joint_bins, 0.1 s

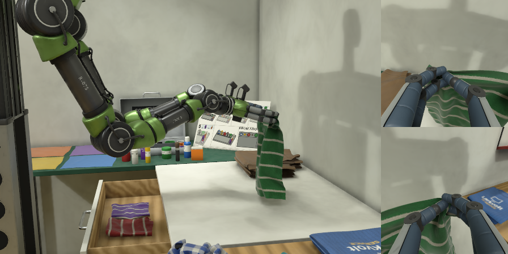R joints -27 20 88 -11 -30 110, 758 -1 1119, 91 -33 -24, -34 -94 0, 0, tips 0 -1 142, 12 3 146, -12 10 144. L joints 3 14 97 58 -53 46, 759 173 1119, 97 0 -24, 0 -100 0, 0, tips 0 4 144, 12 -5 146, -12 3 144. Torso joints 699. Base. Camera 292 -1324 1326, 14 98 -17, 99 -14 -2

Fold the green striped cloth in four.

128 129 123 131 133 126 0 128 128 128 128 128 128 128 128 128 129 129 124 131 129 124 1 128 128 128 128 128 128 128 128 128 128 128 128 128
